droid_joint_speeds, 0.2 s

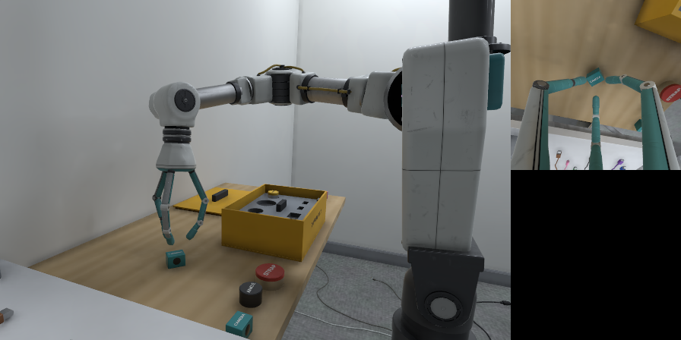R joints 103 25 -104 93 -78 74 75, 508 31 68, -4 12 -99, -98 17 6, 44, tips 0 -28 199, 25 15 199, -24 14 200. Torso joints 284. Base. Camera 79 539 343, 42 -89 -19, -90 -43 2

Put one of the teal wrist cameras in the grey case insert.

[-0.08, -0.01, -0.03, -0.03, -0.05, -0.06, -0.06, 0.75, 0.000, 0.000, 0.000, 0.000, 0.000, 0.000, 0.000, 0.000, 0.000, 0.000, 0.000, 0.000, 0.00]
